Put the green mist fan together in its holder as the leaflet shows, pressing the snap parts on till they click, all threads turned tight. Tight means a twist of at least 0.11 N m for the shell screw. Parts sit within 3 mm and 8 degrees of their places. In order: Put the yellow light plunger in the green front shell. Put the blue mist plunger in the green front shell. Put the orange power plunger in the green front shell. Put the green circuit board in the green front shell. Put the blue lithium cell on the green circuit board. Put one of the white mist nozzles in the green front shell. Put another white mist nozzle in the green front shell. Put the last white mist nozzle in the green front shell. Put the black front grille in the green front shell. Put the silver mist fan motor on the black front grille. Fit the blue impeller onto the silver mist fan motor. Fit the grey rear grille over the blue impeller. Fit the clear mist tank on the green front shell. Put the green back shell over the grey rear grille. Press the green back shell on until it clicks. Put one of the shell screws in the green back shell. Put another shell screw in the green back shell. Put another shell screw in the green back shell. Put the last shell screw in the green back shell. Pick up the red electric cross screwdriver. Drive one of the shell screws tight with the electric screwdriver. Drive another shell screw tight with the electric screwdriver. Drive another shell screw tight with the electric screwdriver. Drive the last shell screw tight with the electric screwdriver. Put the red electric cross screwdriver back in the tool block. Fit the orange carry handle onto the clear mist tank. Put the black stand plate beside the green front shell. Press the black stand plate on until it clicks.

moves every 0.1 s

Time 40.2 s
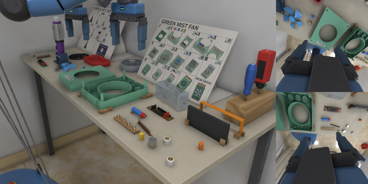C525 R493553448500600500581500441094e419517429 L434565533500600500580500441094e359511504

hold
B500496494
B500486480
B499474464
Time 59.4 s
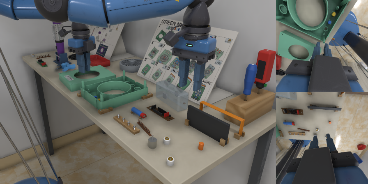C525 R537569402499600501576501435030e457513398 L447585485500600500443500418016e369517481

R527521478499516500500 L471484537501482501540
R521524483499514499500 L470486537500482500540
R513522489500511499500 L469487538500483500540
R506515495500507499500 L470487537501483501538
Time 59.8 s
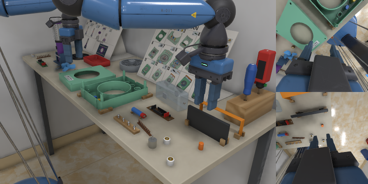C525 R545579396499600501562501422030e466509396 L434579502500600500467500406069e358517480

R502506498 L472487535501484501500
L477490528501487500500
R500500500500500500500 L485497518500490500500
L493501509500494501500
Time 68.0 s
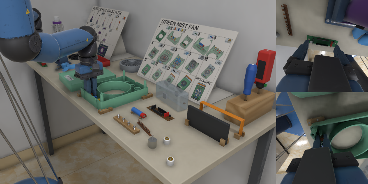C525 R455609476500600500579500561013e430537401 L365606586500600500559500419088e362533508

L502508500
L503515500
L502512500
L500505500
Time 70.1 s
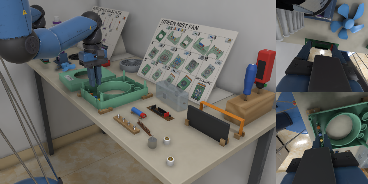C525 R462595471500600500579500561016e429537399 L377600569500600501559501419071e363536492

R537486477 L530488457
R540491475 L530488457
R540498473 L530489457
R540505472 L531491457499499500500
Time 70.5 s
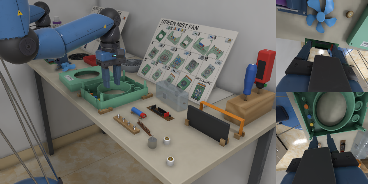C525 R479592460499600500579501561034e429537398 L391595550499600501559501419071e359537477

R539511472 L533492458
R539516473 L535493460
R536519476 L537495462
R533521479 L538495463
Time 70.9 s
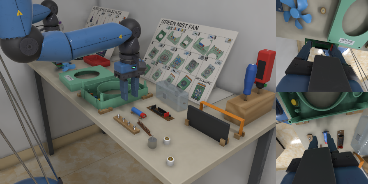C525 R495600449499600500579501561034e432537400 L406592532499600501560501420071e354537472

R524519484 L538494463
R515516490 L538493462499499499500
R507509496 L537491461
L536490461
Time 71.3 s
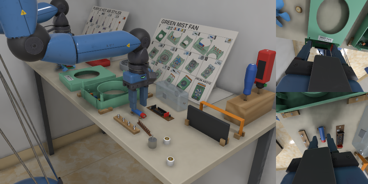C525 R501605445500600499579501561034e435537401 L423588515499600501560501420071e353537476

R500500500 L535489461
L535490461
L536491460
L536493459
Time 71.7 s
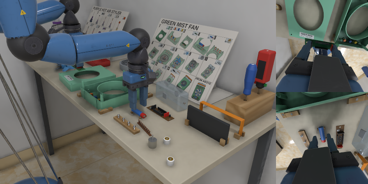C525 R501605445500600499579500561034e435537401 L438584498499600501560501420071e360537480

L535496459
L535499459
L534504459
L532510462
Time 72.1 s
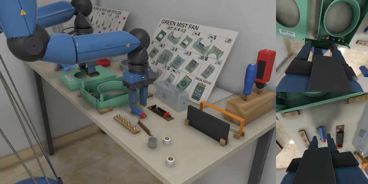C525 R501605445500600499579500561034e435537401 L453585480499600501560501420071e372536481

L527518468
L521525475
L513529485
L507528493
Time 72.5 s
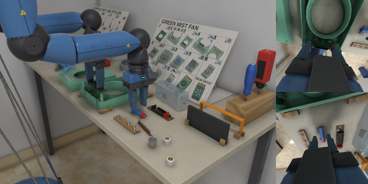C525 R501605445500600499579500561034e435537401 L460596471499600500560501420071e381535479

L503517497500499499500
hold
L500501500
hold
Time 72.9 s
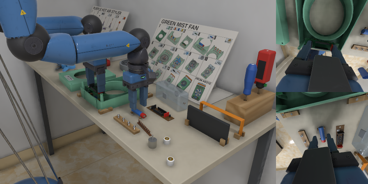C525 R501605445500600499579500561034e435537401 L461599471500600500561500421071e382535478

hold
L498501498
L495502496
L495502497
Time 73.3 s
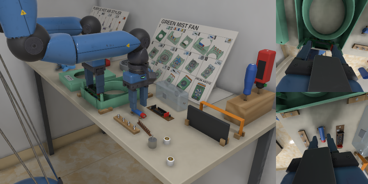C525 R501605445500600499579500561034e435537401 L460600470500600500561501421071e381535478

L498502498
L500504499499500500500
L500506500
L500509500
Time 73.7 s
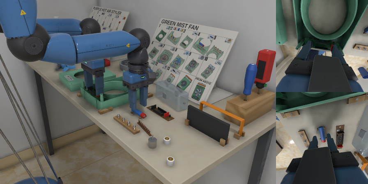C525 R501605445500600499579500561034e435537401 L459602469500600500561500421071e380535478

L500510500
L500506500
L500502500
hold
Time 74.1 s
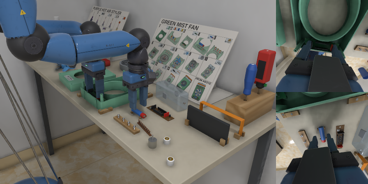C525 R501605445500600499579500561034e435537401 L459604469500600500561500421071e381535478

hold
R501510500
R501518500501500500500
R501514500
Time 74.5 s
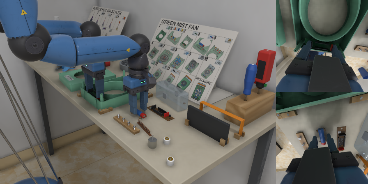C525 R501610445500600500579500561034e436537401 L459604469500600500561500421071e381535478

R501506500
R500502500
hold
R500500500500500500475 L499502500500500500510
L499502500500500500509
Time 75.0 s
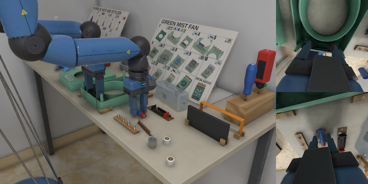C525 R501611445500600500579500561034e436537402 L459604469500600500561500421071e381535478

hold
hold
hold
L499501500
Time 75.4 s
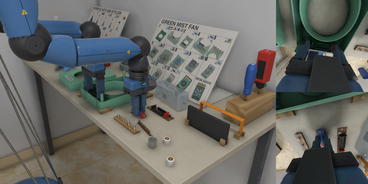C525 R502611445500600500579500561017e436537402 L459604469500600500561499421080e380535478

L499500500
L499494500
R500498500 L499485500
R500492500 L497477502
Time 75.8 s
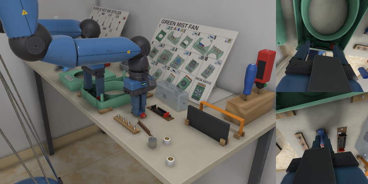C525 R502611445500600500579500561017e436537402 L459601469500600500561500421080e380535478

R498486500 L493473504
R494479503 L486474509500499500500
R488475508 L478478513500497500460
R479473517 L470484518500493500460
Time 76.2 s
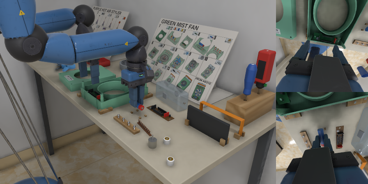C525 R499602446500600500579500561017e434537400 L453590473500600500563499422080e373536480

R471475526 L464491523500489501460
R464481529 L461497526500487501500
R459488530 L459501526501486500468
R456496527 L459504525501486500500
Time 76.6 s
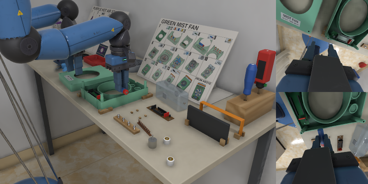C525 R484594459501600500579500561017e430537399 L436588484500600500576499435041e357537480

R454501522 L460506525500487501500
R455504519 L462508523500488501500
R459506516 L467509519501489500500
R470509511 L476509514501491500500
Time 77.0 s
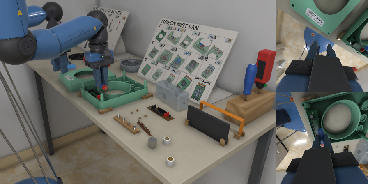C525 R464595467501600500579500561017e428537396 L420591494500600499587500451036e342535476

R481509507 L486509509501494500500
R491506503 L494506504
hold
L500500500500500501500
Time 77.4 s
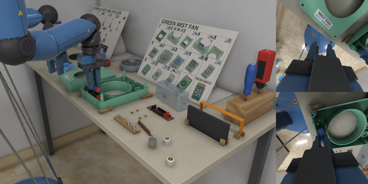C525 R459598469500600500579500561017e428537395 L416593496500600500590500456036e339534474

hold
hold
R500502500
R500504500
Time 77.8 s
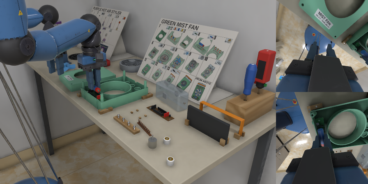C525 R459598469500600500579500561017e428537395 L416593496500600500590500456036e339534474

R501504499
R501503500
R500505500
R500508500
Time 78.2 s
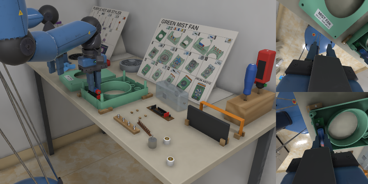C525 R460600469500600500579500561017e428537396 L416593496499600500590500456036e339534474

R500509500
R500508500
R500505500
hold
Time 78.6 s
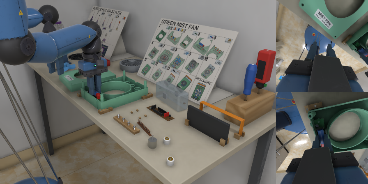C525 R460603469500600500579500561017e428537396 L416593496500600500590500456036e339534474

hold
R500501500500499500510
hold
R500501500500500500500
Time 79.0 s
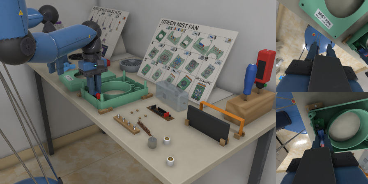C525 R460603469500600500579500561025e428537396 L416593496500600500590500456036e339534474

hold
R499501499
hold
R499496499 L498500507500498500500
R499488499 L495501519500494500500
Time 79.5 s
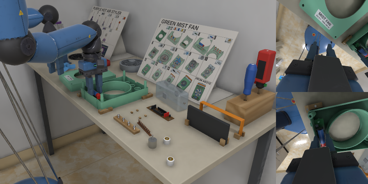C525 R460603469500600500579500561027e428537396 L416593497499600500590500457036e339534474

R501480498500502500500 L491502532500491500500
R505478494500506500500 L486503543500488500500
R511478487500510500500 L483503548500486500500
R517478478500513500500 L481503548501486500500
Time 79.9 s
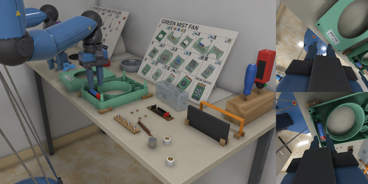C525 R462593466500600501584500554027e427537394 L410595515500600499596500473036e345535469

R522482470499515500509 L479503548501486500500
R526489465499516500500 L476503547501486501500
R529497463500516500500 L473503544501486501500
R530504464500516500500 L468503541501485501500
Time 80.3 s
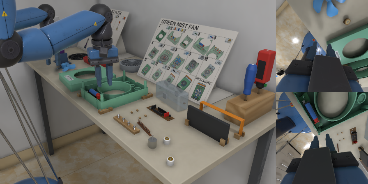C525 R473588451500600501594500533027e423537390 L399596535500600499600500494036e354536470

R528509466499515499500 L463503537501485501500
R527512470499514499500 L459502531501486500500
R522513476499512499500 L455502525501486500500
R515513484499509499500 L452501520501486501500
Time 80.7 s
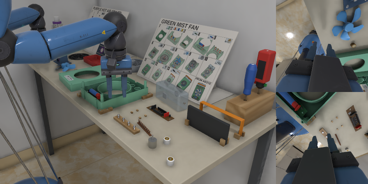C525 R485593438500600500599500512036e420537391 L381598549501600499599499517036e358537473

R508510491499505500500 L449501515501486501500
R503504497500502500500 L448501511500485501500
L448500509500485501500
L448500508500486501500
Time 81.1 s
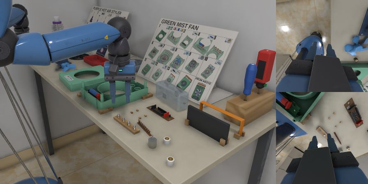C525 R487595436500600500600500507036e420537391 L359598554501600499592499538036e361537475

R500500500 L448500507500486501500
L448500506500486501500
L448499506501486502500
L447500506500485502500
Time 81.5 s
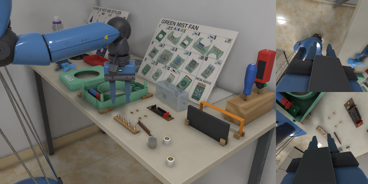C525 R487596436500600500600500507036e420537391 L336598557500600500582500557036e360537481

L447500506500485501500
L448500506500486501500
L448501506500487501500
L449502506500487501500
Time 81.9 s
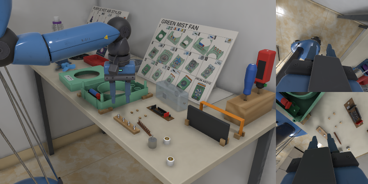C525 R487596436500600500600500507036e420537391 L313599560500600500568500573036e354536491

L457504505500490501500
L470505504
L483504502
L493502500
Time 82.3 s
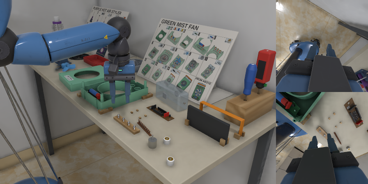C525 R487595436500600500600500507036e420537391 L299601561500600500561500579036e347534498

hold
L500499500500500500500
hold
B502501496
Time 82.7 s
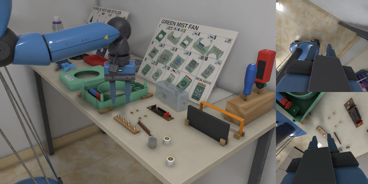C525 R487596436500600500600500507036e420537391 L298601561500600500561500579036e347534498

B509505485
B519511470
B528517458
B533520450
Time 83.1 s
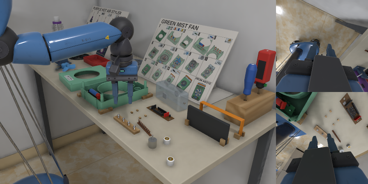C525 R490595434500600501600500499036e421537396 L313600575500600500568500574036e356534509

B535520447
B533519449
B528516456
B520512468
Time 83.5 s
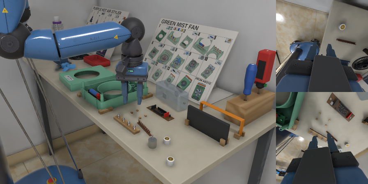C525 R497596434500600500599500484036e422537405 L343601600499600499578501563036e376534527

B510506483
hold
hold
hold
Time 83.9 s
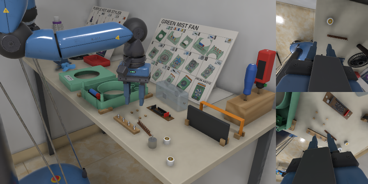C525 R498596432500600500598500481036e422537407 L349601603500600500580501560036e380534529

hold
hold
hold
hold
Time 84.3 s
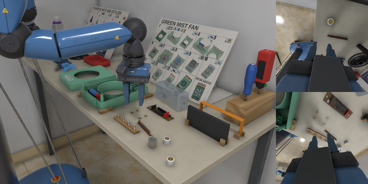C525 R498596433500600500598500481036e422537407 L349601603500600500580501560036e380534529

hold
L498499501
L493499512
L487500525
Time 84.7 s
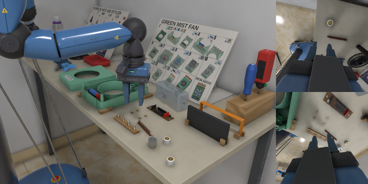C525 R498595432500600500598500481036e422537407 L348601605500600500580500560036e379534532

L483503533
L482507535500499500500
L486511526
L492512515
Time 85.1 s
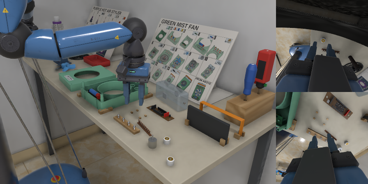C525 R498595433500600500598500481036e422537407 L341604619500600499579501561036e372527547

L497507506501500500500
hold
hold
hold
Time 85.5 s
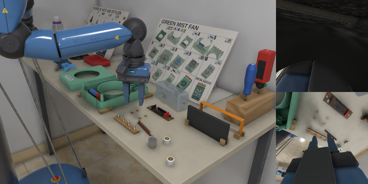C525 R498596432500600500598500481036e422537407 L340606620500600500579500561036e371526550

hold
hold
L499500501
L499500501
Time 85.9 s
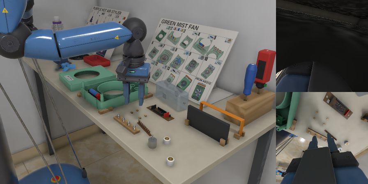C525 R498595433500600500598500481036e422537407 L340606620500600500579500561036e371526550

hold
L500500500
hold
hold
L502509499
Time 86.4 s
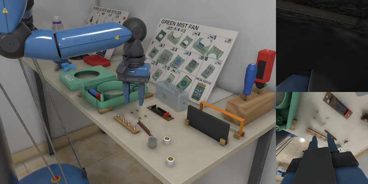C525 R498595433500600500598500481036e422537407 L340606621500600500579500561036e370525550

L503516498
L502513499
L501506500
hold
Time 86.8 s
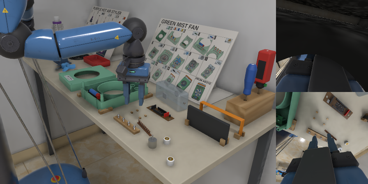C525 R498595433500600500598500481036e422537407 L341611620500600500579500561036e370525551

hold
L500499500500500500474
hold
hold
hold
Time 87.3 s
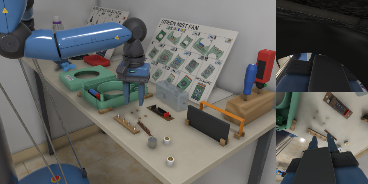C525 R498596433500600500598500481036e422537407 L341611620500600500579500561019e370525551

hold
hold
hold
L500496500
L501490500
